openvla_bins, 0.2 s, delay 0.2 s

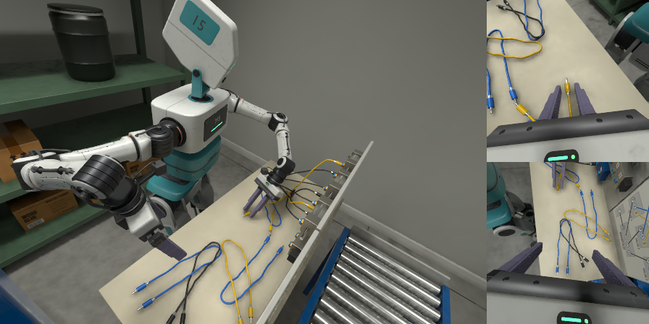R -192 185 575, 20 62 76, 59 54 -60, 128. L 26 218 977, -59 79 19, -55 -56 63, 34. Base. Camera 764, 14 -80 -59

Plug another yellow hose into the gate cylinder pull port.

128 128 128 128 128 128 255 128 128 128 128 128 128 0 128 128 128
